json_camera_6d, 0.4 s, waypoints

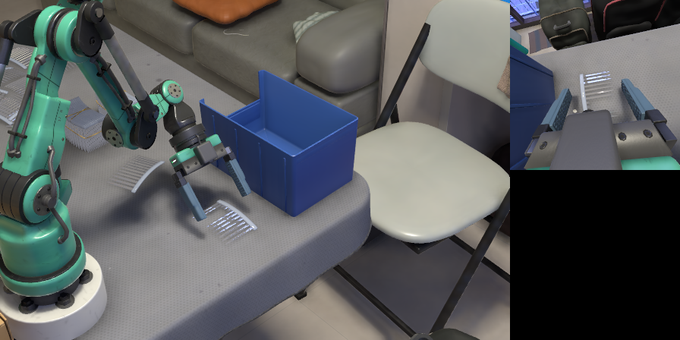R -51 46 1167, 47 88 2, -76 41 -50, 76. Camera 783, -3 -80 -60
{"arm": {"position": [-0.051, 0.046, 1.167], "rotation": [0.447, -0.218, -0.868, -0.764, 0.412, -0.497], "gripper": 0.076}}

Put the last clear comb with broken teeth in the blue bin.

{"arm": {"position": [-0.050, 0.069, 1.187], "rotation": [0.456, -0.231, -0.860, -0.752, 0.416, -0.511], "gripper": 0.076}}
